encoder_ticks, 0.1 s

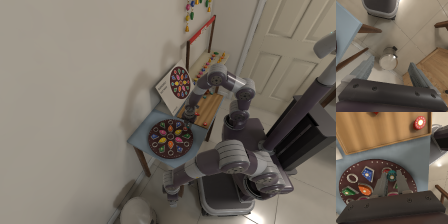R joints 17 6 46 109 -2 18 -72, 334 -276 73, 0 -2 -100, -84 54 -1, 27. L joints 1 33 7 103 0 38 -1, 466 195 134, 0 0 -100, 0 100 0, 94. Torso joints 653. Base. Camera 455 405 1030, 2 -65 -76, -100 2 -5
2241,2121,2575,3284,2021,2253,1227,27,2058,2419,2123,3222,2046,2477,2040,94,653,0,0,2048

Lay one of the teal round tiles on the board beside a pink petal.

2109,2128,2575,3284,2044,2248,1332,0,2058,2419,2123,3222,2047,2477,2039,94,653,0,0,2048
